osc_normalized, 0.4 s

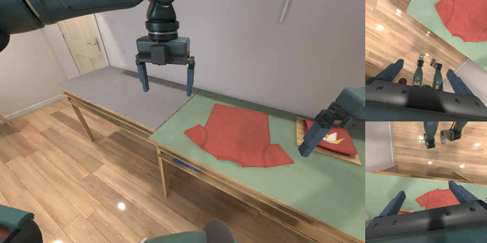R 342 -237 379, 0 0 -100, 0 100 0, 110. L 462 130 416, 0 0 -100, 0 -100 0, 110. Base. Head 11 39. Camera 113 17 598, 76 15 -63, 20 -98 0

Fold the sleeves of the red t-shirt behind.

[0.000, 0.000, 0.000, 0.000, 0.000, 0.000, -1.00, 0.000, 0.000, 0.000, 0.000, 0.000, 0.000, -1.00, 0.196, 0.228, -0.152, 0.000, 0.000]
